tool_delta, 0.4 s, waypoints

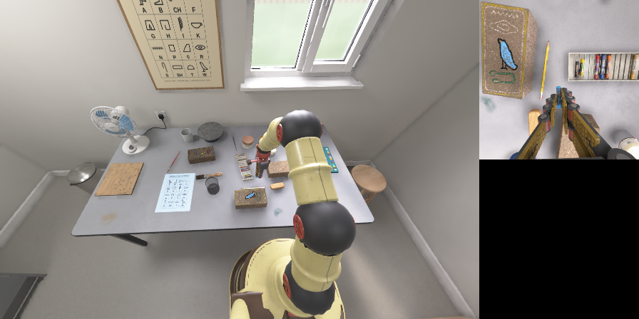R 133 904 552, 1 100 -1, -27 2 96, 10. Base. Head -3 53. Camera 992, 0 80 60, 100 0 0

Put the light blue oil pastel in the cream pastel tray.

R554570524499500504497 B500500500
